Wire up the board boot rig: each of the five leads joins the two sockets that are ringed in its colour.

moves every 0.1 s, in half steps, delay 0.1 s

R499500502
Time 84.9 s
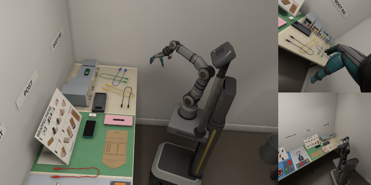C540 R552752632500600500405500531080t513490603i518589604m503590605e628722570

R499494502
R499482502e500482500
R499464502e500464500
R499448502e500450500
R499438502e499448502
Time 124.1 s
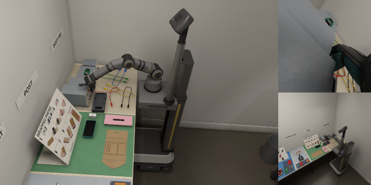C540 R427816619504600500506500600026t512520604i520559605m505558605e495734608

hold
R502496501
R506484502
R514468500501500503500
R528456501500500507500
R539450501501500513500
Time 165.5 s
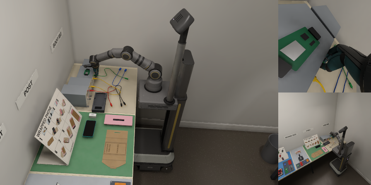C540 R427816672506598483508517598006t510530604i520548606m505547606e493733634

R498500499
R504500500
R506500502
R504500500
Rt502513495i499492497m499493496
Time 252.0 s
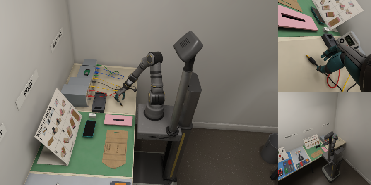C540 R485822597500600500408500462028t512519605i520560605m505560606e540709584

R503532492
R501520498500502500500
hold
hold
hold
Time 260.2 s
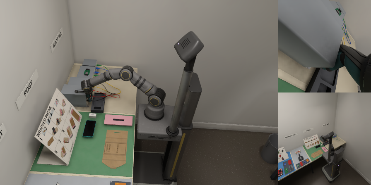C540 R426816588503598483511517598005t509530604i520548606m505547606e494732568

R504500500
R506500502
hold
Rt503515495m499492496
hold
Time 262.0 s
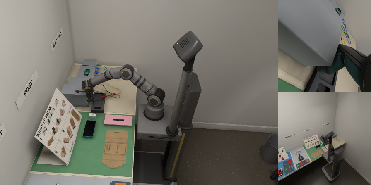C540 R427816589502598482511517598028t513519604i520560605m506560605e496729568

R529456499502502508500
R540450500501502513500
R542456501501504513500
R535464501501502513500
R522478499
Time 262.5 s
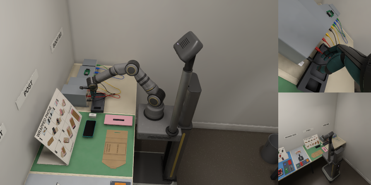C540 R435806588493598484511517598028t513519604i520560605m506560605e505718567

hold
hold
hold
R491510518499500497500e489514517
R483520534499500494500
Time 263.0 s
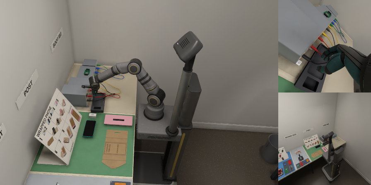C540 R435805589492598484511517598028t513519604i520560605m506560605e507717567

R474532552499502490500
R471536557499500490500
R474536552499500490500
R480534539
R488532523
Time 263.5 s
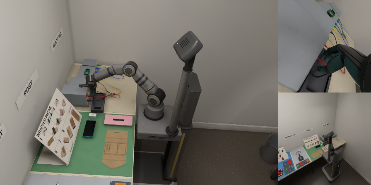C540 R430813600500599483512517598028t513519604i520560605m506560605e499727572

R491528511
R496518502500500500500
hold
R500502500
hold
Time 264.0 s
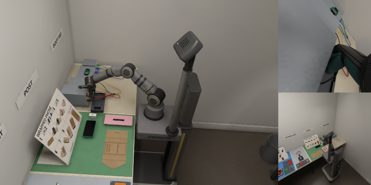C540 R429817601500599483512517598028t513519604i520560605m506560605e497730573

hold
Rt500503500i500497500m500497500
Rt500505500i500495500m500495500
Ri500494500
Rt500504500i500494500m500495500
Rt500504500i500494500m500495500
Ri500494500m500495500
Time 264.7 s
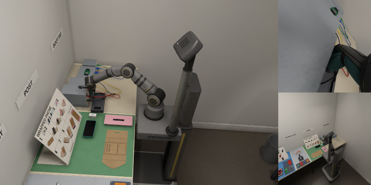C540 R429817601500599483512517598015t513525604i520552606m506553605e497730573

Rt500504500i499494500m500495500
Rt500504500i499499500m500495500
Rt500504500m500495500
Rt500504500i500500499m500495500
Rt500504499i500495499m499498499
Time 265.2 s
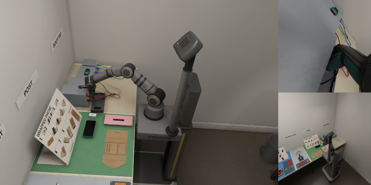C540 R429817601500599483512517598006t513529605i520550606m506547606e497730573

Rt501513495i499490497m499493496
Rt503521491i497487495m499489494
Rt503523490i497486495m499488494
Rt503519492i497488495m498490495
hold
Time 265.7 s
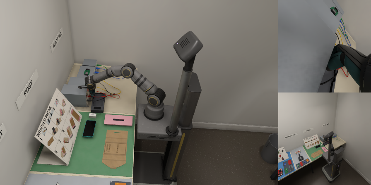C540 R429817601500599483512517598002t511531604i520547606m505545605e497730573

Rt503518493i498489496
Rt504519492i498488495
Rt504521491i498487495m501489495
R497498498t504524489i497486494m501488494
R492498497t504525488i497485494m500488493
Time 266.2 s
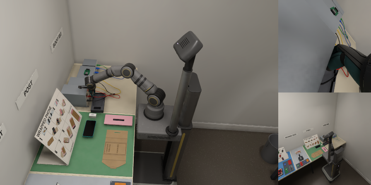C540 R429817601500599483513517598002t512531604i521547606m506545605e497730573

R486498496m498487493
R482500495
R480500494
R476498492
R474498493
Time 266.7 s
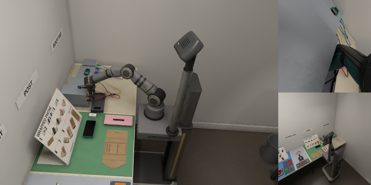C540 R428817601501599483513517598001t508532603i522547606m504545606e496732573

R472498492
R470498491
R471496489
hold
hold
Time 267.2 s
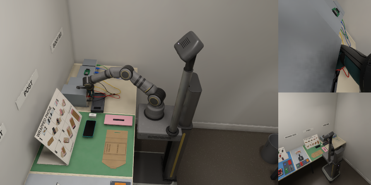C540 R426817601501599483514517598000t502535602i522548606m504546607e494734572

hold
R494494498
R506494502
R508494503
hold
R502496501
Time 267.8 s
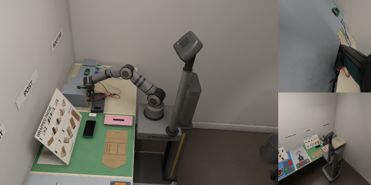C540 R427817601500598483513517598000t505535602i523548606m504546606e496732573

R502496501
hold
hold
Rt509514494i495489495m500492494
Rt508498501i497501499m501505498
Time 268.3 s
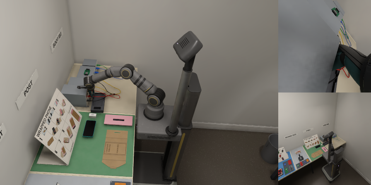C540 R427817601500598483513517598000t505534602i523548606m504545606e496732573

Rt507486502i498512500m501513499
Rt508484502i499512499m501514499
Rt506485501i499510499m501510500
Rt502494500i499504499m500504500
Rt500499500i499500500
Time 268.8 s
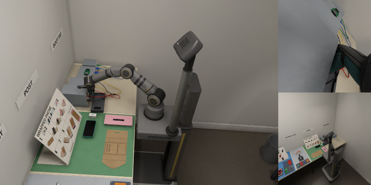C540 R427817601500599483512517598029t514518604i520560605m505560605e496731573

R502496501m500499500
R506484502
R514468500501500503500
R529456499502502508500
R540450500501502513500
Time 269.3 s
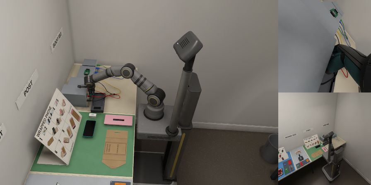C540 R428813601499599483512517598028t513518604i520559605m505559605e499727572

R542456501502502515500e554440496
R536464499501502513500
R522478499
hold
hold
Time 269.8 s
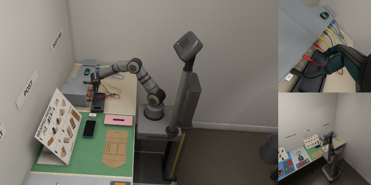C540 R436805601490598485512517598028t513518604i520559605m505559605e508717571

hold
R480514502499496494500
R462530504497492489500
R451544502498490485500
R456544503499490487500
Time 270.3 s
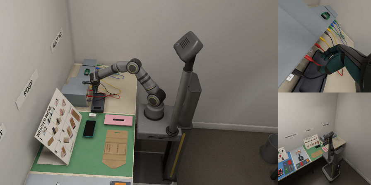C540 R431810601496598483510517598028t513518604i520559605m505559605e502724573

R468540501
R485536502500496496500
R493524500
hold
hold
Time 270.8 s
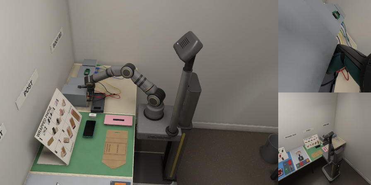C540 R427816601501599483507517598028t513518604i520559605m505559605e497731573

hold
Rt499502500i500497500m500498500
Rt499504500i500495500m500496500
Rt500504500i500495500m500496500
Rt500504500i500495500m500496500
Rt500504500i500495500m500496500
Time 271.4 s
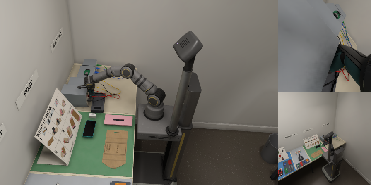C540 R427816601500599483507517598019t513523604i520554605m505555605e497731573

Rt500504500i500495500m500496500
Rt500504500i500495500m500496500
Rt500504500i500495500m500496500
Rt500504500i500499499m500496500
Rt500499500i500500499m500496500
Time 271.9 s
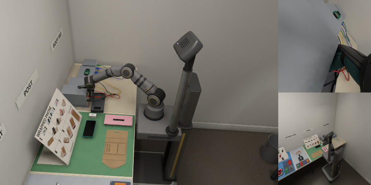C540 R427816601500599483507517598009t513527605i520549606m505549605e497731573

Rm500496500
Rt500503499i500498499m500500499
Rt501510497i499495499m500497498
Rt501513496i499494498m499496497
hold
Rt501511497i499494498m500495498
hold
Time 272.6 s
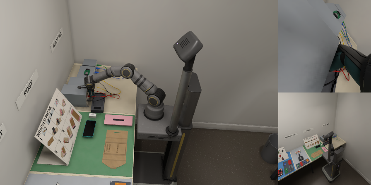C540 R427816601500599483507517598006t513529604i520549605m506547605e497731573

Rt501511497
Rt501512496i498493498
Rm499495498
hold
R502500501t501513496
Ri499492497
R504500500
Rt501514495
R504500500t501515495m500494497
Rt501516494m500493497
Ri498491497
hold
hold
R504498500
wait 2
R504500500
Rt500510497i499496498m499498498
Rt500499499i500504499m499506499
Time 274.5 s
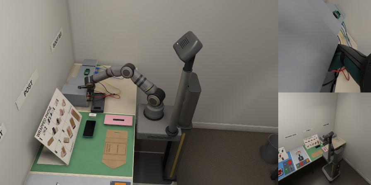C540 R427817601500599483507517598006t514529604i521549606m506547605e497730573

Rt499491500i501510499m500512500
Rt499489500i500510500m500512501
Rt499490501i499508501m500508501
R500498500t500496500i499503500m500503500
Rt500499500
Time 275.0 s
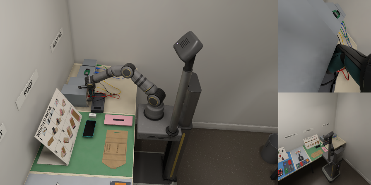C540 R428817601500599483507517598029t513519604i520560605m506560605e497730573

R502496501
R507484500501500503500
R514468500
R529456499501502510500
R539452498500502514500
R542456501500504514500
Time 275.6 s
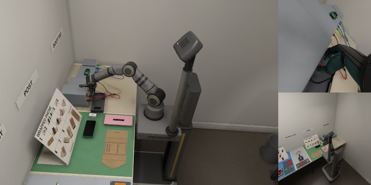C540 R432810601495599484507517598029t513519604i520560605m506560605e503722572

R535464501500502512500
R522478499500502507500
hold
hold
hold
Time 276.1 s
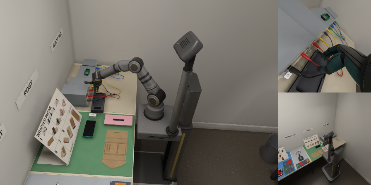C540 R436805601489598484507517598029t513519604i520560605m506560605e509716571

R494500525504500498500
R487502551508498495500e484522521
R478504588513498491500e473540532
R475506612516498489500e465554537
R470510626520500487500e458568537
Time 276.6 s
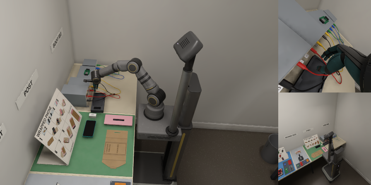C540 R432806617495600491507509599029t513519604i520560605m506560605e505722575

R470514623520500487500
R472530589515500491500
R478546550
R484550518
R490542505
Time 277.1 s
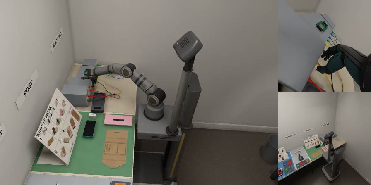C540 R428813632500600499507501600029t513519604i520560605m506560605e497737580

R496526502
hold
hold
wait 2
Rt500505500i500497500m500496500
hold
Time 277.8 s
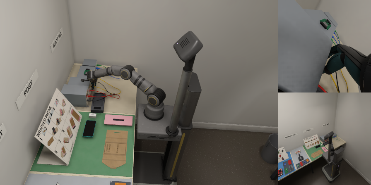C540 R427816632500600500507500600027t513520604i520559605m506559605e496739580

Ri500496500m500496500
Rt500504500i500497500m500496500
Ri500496500m500496500
Rt500503500m500496500
R500500500t500504500i500496500m500496500
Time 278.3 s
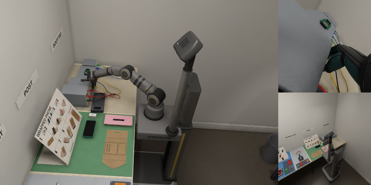C540 R427816632500600500507500600015t513526604i520554605m506553605e496739580

Ri500496500m500496500
Rt500499500i500496500m500495500
R500500500i500496500m500495500
Ri500496500m500495500
Ri500495500m500499500
